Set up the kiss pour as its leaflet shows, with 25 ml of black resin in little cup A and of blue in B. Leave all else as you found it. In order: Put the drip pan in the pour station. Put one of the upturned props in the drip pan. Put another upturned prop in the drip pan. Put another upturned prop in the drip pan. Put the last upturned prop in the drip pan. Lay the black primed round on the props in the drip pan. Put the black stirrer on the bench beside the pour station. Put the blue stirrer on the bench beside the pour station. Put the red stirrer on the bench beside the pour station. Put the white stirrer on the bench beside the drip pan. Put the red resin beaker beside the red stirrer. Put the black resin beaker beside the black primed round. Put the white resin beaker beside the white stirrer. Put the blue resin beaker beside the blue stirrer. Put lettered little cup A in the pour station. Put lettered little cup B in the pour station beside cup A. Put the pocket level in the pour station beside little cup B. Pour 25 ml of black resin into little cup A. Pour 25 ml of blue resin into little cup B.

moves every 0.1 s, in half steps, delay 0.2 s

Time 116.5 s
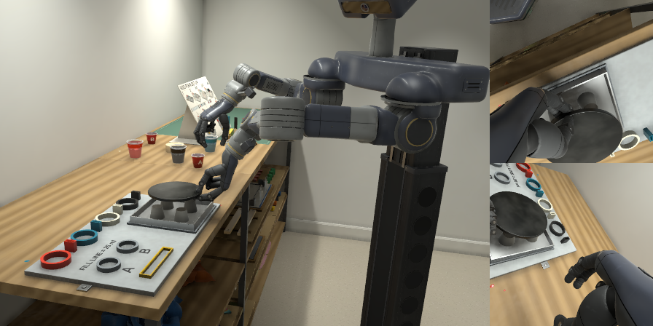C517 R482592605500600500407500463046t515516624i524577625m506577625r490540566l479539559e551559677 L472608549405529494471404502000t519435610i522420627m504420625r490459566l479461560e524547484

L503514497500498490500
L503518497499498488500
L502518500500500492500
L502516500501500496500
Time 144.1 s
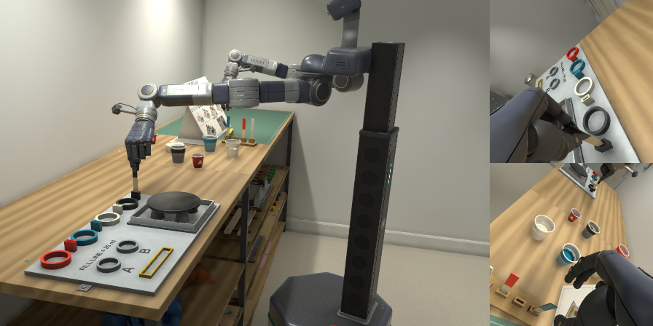C517 R489592775501600500466500406046t515516624i524577625m506577625r490540566l479539559e569556799 L426607579504599489514511598000t516458624i517445625m506456568r490459561l478460555e507552603

hold
hold
hold
Rt500497501i499505501m500496498
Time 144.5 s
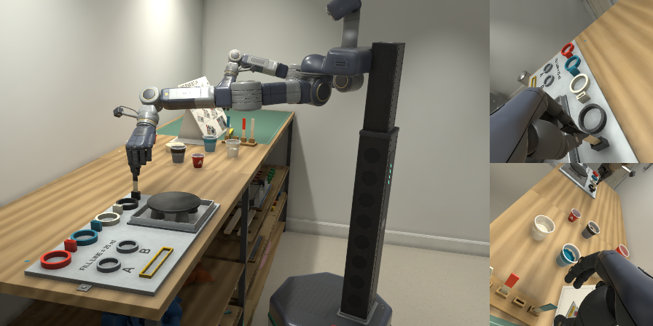C517 R489592775501600500466500406046t515516624i524577625m506577625r490540566l479539559e569556799 L426609579503600491514509599000t516458625i517445625m506456568r490459561l478460555e508553602

Rt500488502i497514502m499480487
Rt500479500i495521500m499471472
Rt500477498i493520498m500472458
Rt500482497i494516496m501485463
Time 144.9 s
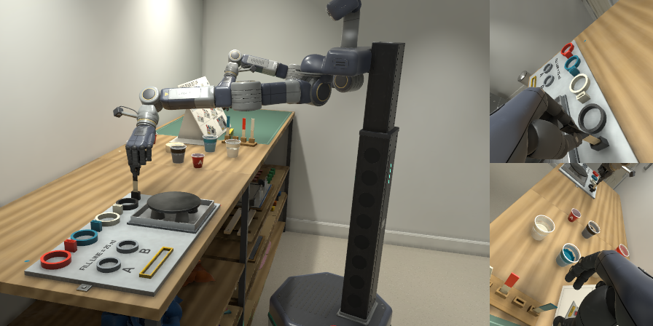C517 R489592775501600500466500406051t515509626i522586627m505565618r490540566l479539559e569556799 L426609579503600491514509599000t516458625i517444625m506456568r490459561l478460555e508553602

Rm501495481
Rm501498493
Ri499501500m500500496
hold
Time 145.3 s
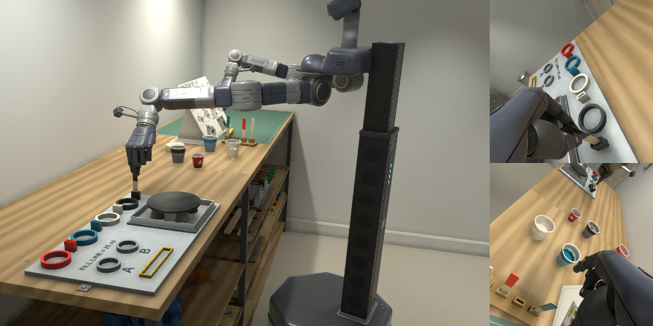C517 R489592775501600500466500406070t515489623i516605624m506544578r490540566l479539559e569556799 L426609579503600491514509599000t516458625i517444625m506456568r490459561l478460555e508553602

hold
R504514499500498502500t500509502i500490502 Lt500497499i500504499
R501526498t500517502i500488502 Lt500499500i500501500
R501520498t500516501i500488501 Lt500501500i500499500
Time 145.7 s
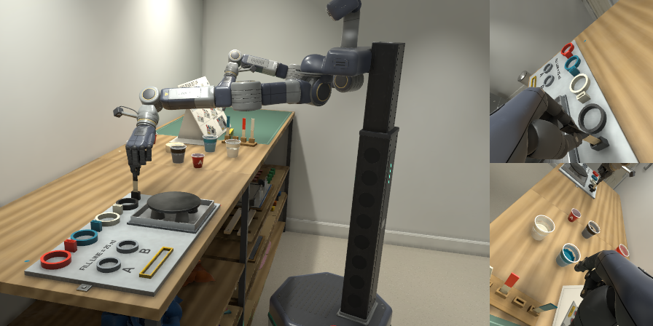C517 R489592775501600500467500406072t515488623i515606624m506544574r490540566l479539559e569556799 L426609579503600491514509599000t516458625i517444625m506456568r490459561l478460555e508553602

Rt500511500i500488500 L504494501t500502500i500498500
Rt500509500i500489500 L504466501500502500500t500503500i500497500
Rt500512500i500488500 L505436503500510500500t500505500i500496500
Rt500512500i500489500 L513422517500528502500t500514500i499489500m500500502r500500502l500500502e530452470
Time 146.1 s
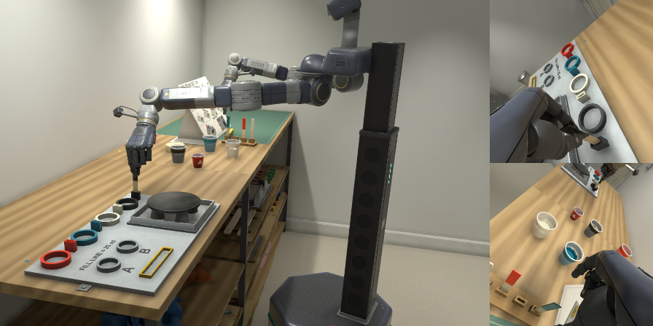C517 R489596774500600500467500406048t515504625i515591626m506544574r490540566l479539559e569558799 L426609579503600491515509599000t516459625i516443626m506456568r490459561l478460555e508552602

Rt500510500i500488500 L521424534500546502500i499491500r500501503e552454452
Rt500509500i500488500 L529436549502556500500m500499503e562466450
Rt500509500i500494500 L531448558502558500500m500500502r500500502l500500502e559474456
Rt500502500i500494500 L535460567502558500500m500500502r500500502e555480464
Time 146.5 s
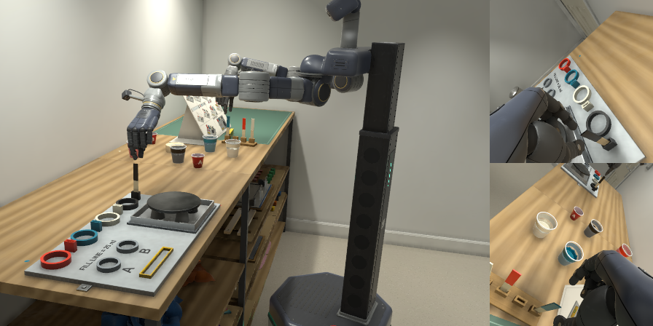C517 R489596774500600500467500406026t515518625i515575626m506544574r490540566l479539559e570558799 L429593584500600490539509592011t516471625i516433626m506456570r490460563l478460556e519542592

Rt500504500 L537466575504558499500m500500502e552486468
Rt500502499i500495499 L540472579504558499500m500500502r500500502e547490474
Rt501508498i501492498m500500498r500501498l500500499 L541474582502556500500m500500502l501501502e538496480
Rt500502500i499500500m500500501r500501500l500499500 L544480586501556498500e533502484
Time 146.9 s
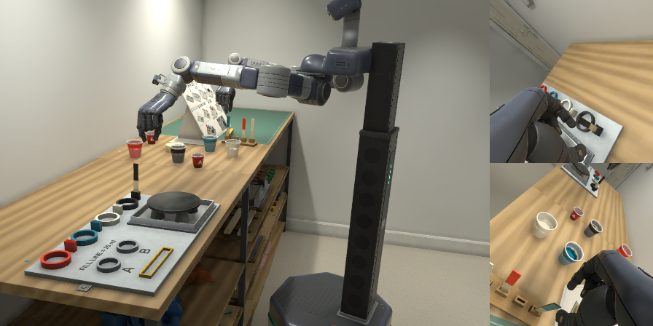C517 R489596774500600500467500406017t515524625i515568626m506544574r490540566l479539559e569558799 L436585599497600493575507566014t516474625i516432626m506456572r490460565l478460558e531538585

Rm500500501 L545484588501558498500m500500501l500501501e526506487
Ri499504501r500500501l500500501 L545486590501558498500e522508488
L546488594503556497500e513510493
L547490598503556497500e505514495
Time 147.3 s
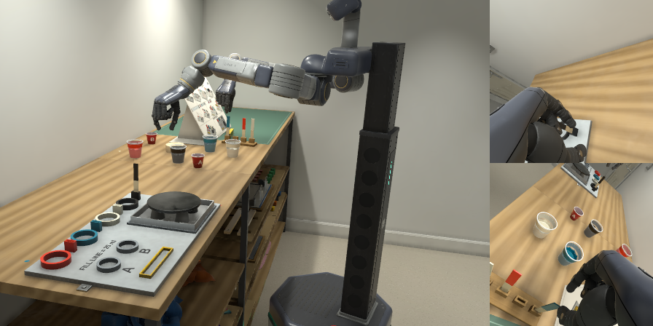C517 R489596774500600500467500406013t515527624i515567625m506543574r490541566l479539559e569558799 L445581618495600495596506528014t516474625i516432626m507456574r490460566l479461560e538539581

L549492599501558498500l501500500e496516499
L550496601501558498500e486516503
L551498605501556498500e479516505
L551500607501556498500e468514512
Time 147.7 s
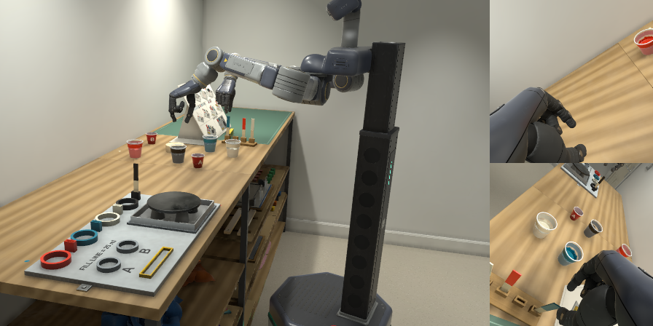C517 R489596774500600500467500406014t515526625i515567626m506544574r490541566l478539560e569558799 L454579637495600497599504491014t516474625i516432626m507456574r490460566l478461559e539541581

L554502608501558498500e459514518
L554506610501558498500e452516522
L555508612501556498500
L555510612500554498500
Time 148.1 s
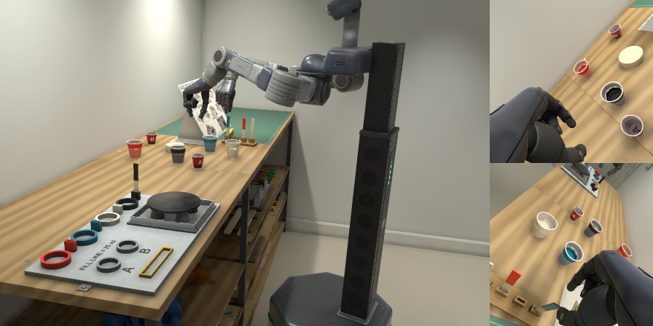C517 R489596774500600500467500406014t515526625i515567626m506544574r490541566l478539560e569558799 L465579660496600500586503449014t516474625i516432626m507456574r490460566l479461560e533544583

L555510612500554498500e429508553
L555514614500552498500e428504559
R504498501 L555516614500548498500e426508568
L557520612500546498500e428514576
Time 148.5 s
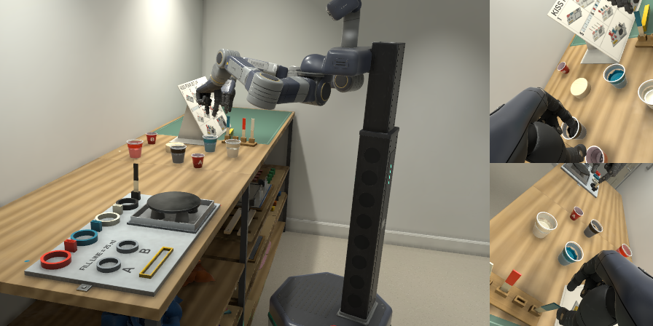C517 R489596774500600500467500406014t515526625i515567626m506544574r490541566l478539560e569558799 L476582685498600500557501418014t516474625i516432626m507456574r490460566l479461560e519547591

L556522610500546500500e433518585
L554524608500542500500e439512594
L551526605500538498500e447514594
L542526586500530500500e461514584
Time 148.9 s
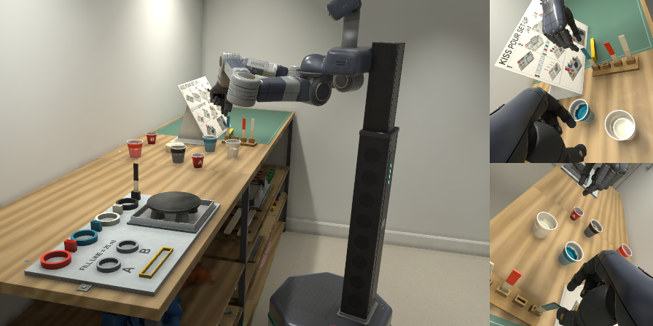C517 R489596775500600500467500406014t515526625i515567626m506544574r490541566l478539560e570558799 L489587713499600500520500402014t516474625i516432626m507456574r490460566l479461560e500549613

L532520564502520500500e475510566
L518510533502510500500e488510534
hold
L503498497
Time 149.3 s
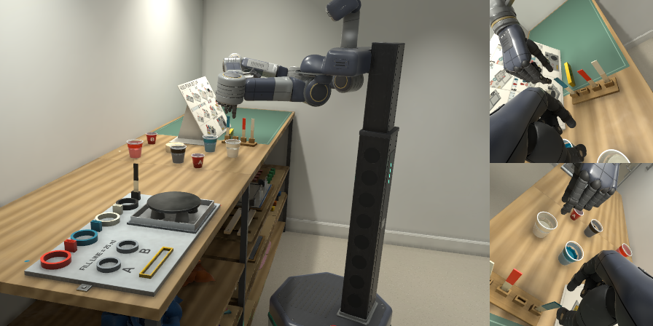C517 R489596775500600500467500406014t515526625i515567626m506544574r490541566l478539560e570558799 L497592729500600499501499400014t516474625i516432626m507456574r490460566l479461560e495551626

hold
hold
hold
L500500498
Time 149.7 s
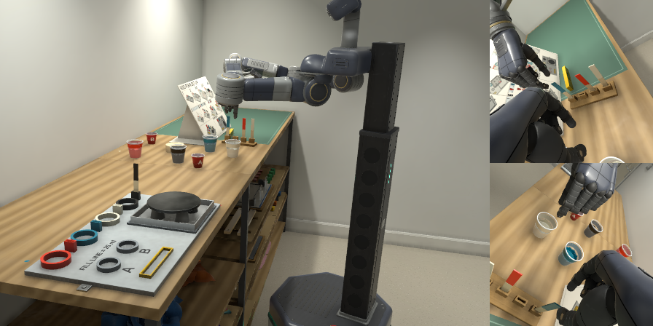C517 R489596775500600500467500406014t515526625i515567626m506544574r490541566l478539560e570558799 L498592730500600500500500400014t516474625i516432626m507456574r490460566l479461560e494551627

hold
hold
hold
R504518499t500506500i500495500
R503538497498502500500t500507500i500494500
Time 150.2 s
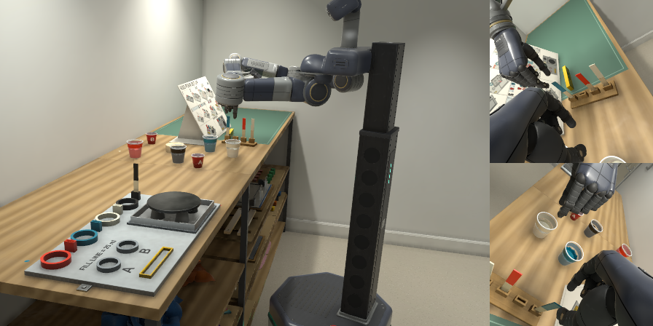C517 R489596775500600500467500406014t515526625i515567626m506544574r490541566l478539560e570558799 L497592730500600500500500400014t516474625i516432626m507456574r490460566l479461560e494551627

R503544497
R502538500t500506500i501494500
R502522500t500505500i501494500
Rt500505500i501494500
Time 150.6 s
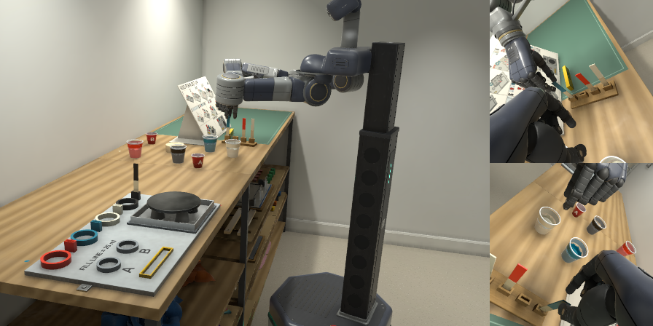C517 R489603774500600499466499406005t515533625i515562626m506544574r490541566l478539560e570562799 L497592730500600500500500400014t516474625i516432626m507456574r490460566l479461560e494551627

Rt500505500i501494500
Rt499505500i500494500
hold
Rt500506498i501494498m500500498r500500499l500500499
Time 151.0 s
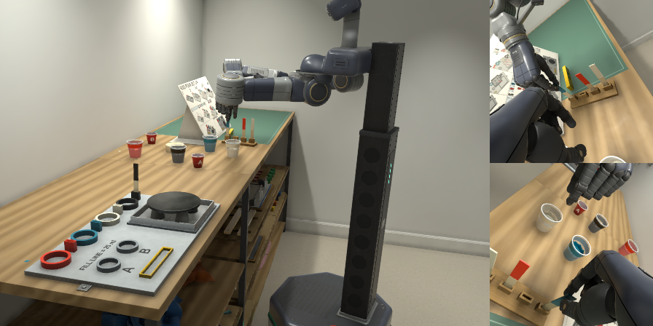C517 R489605774500600499466499406000t515539625i517555626m506544574r490541566l478539560e570564799 L497592730500600500500500400014t516474625i516432626m507456574r490460566l479461560e494551627

Rm500500497r500500497l501500497
Rt501507498i501494498
Rm500500497r500500497
Rm500500497r500500497l500501498
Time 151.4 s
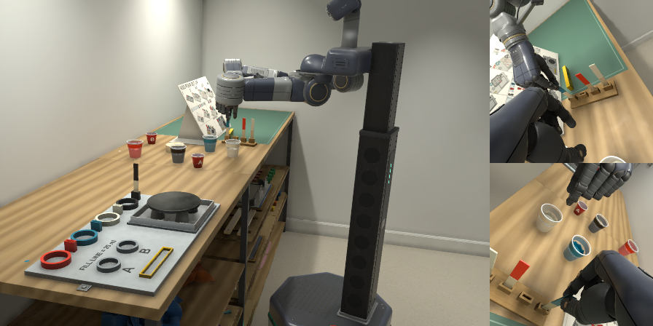C517 R489605774500600499466499406000t515540625i517554626m506544572r490541564l479539557e570564799 L497592730500600500500500400014t516474625i516432626m507456574r490460566l479461560e494551627

hold
hold
R504480499
R504458499500502500500e499472502
R511432503500510502500
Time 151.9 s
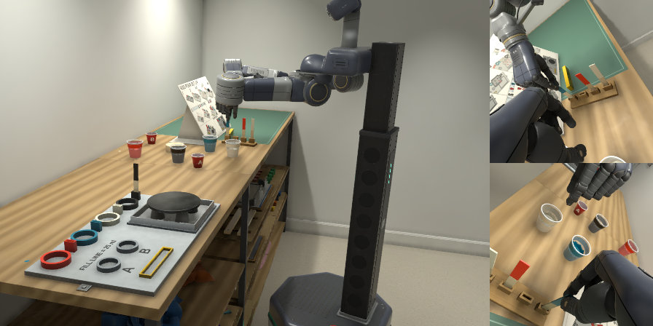C517 R489605774500600499466499406000t515541625i516554626m506544569r490541561l479540556e570563799 L497592730500600500500500400014t516474625i516432626m507456574r490460566l479461560e494551627

R523414509500522502500 L503498503
R551406522499536502500 L510496522500504500500
R577408534497548503500e595474557 L516494546500508500500
R594422545495552503500e617476555 L523490568500512500500
